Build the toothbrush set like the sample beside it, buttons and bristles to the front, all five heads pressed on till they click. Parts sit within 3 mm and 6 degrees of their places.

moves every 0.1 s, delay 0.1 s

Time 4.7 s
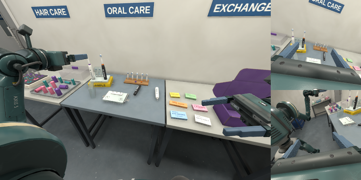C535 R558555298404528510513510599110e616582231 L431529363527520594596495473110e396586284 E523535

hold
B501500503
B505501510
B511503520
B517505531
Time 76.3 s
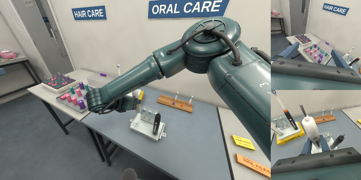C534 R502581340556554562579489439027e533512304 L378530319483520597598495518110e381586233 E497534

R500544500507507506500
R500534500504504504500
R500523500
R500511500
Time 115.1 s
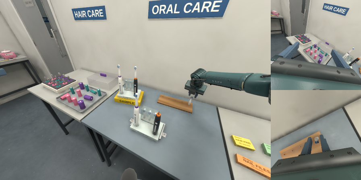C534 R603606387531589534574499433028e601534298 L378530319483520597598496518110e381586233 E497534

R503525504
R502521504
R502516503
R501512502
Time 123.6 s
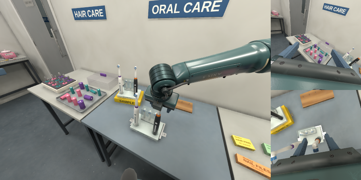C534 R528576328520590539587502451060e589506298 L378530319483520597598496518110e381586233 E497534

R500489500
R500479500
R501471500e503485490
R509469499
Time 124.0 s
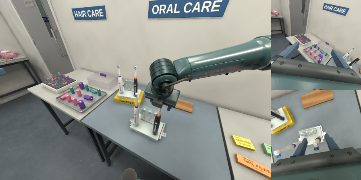C534 R528569328520590539587502451060e590503295 L378530319483520597598496518110e381586233 E497534

R523474497
R536483496
R544491495
R545496495
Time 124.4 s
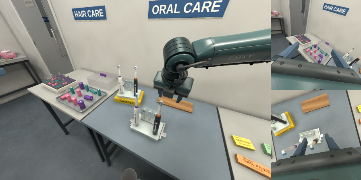C534 R540560327519590539587503451060e603503286 L378530319483520597598496518110e381586233 E497534

R543498495
R535498496
R524498498e517507482
R514499499
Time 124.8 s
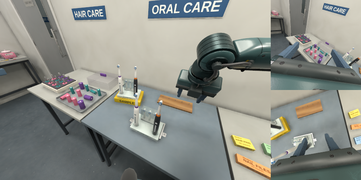C534 R556559325519590539587503451060e616509276 L378530319483520597598496518110e381586233 E497534

hold
hold
hold
hold
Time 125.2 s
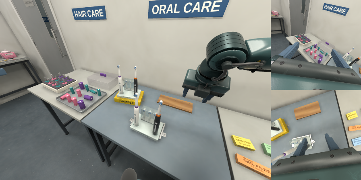C534 R559558325519590539587503451060e617509274 L378530319483520597598495518110e381586233 E497534

hold
hold
hold
hold
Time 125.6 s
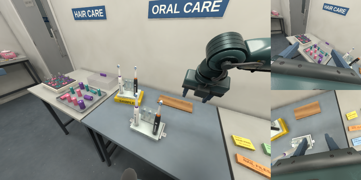C534 R559558325520590539587502451060e617509275 L378530319483520597598496518110e381586233 E497534

hold
hold
hold
hold
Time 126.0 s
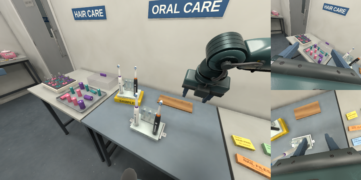C534 R559558325520590539587502451060e617509275 L378530319483520597598496518110e381586233 E497534

done
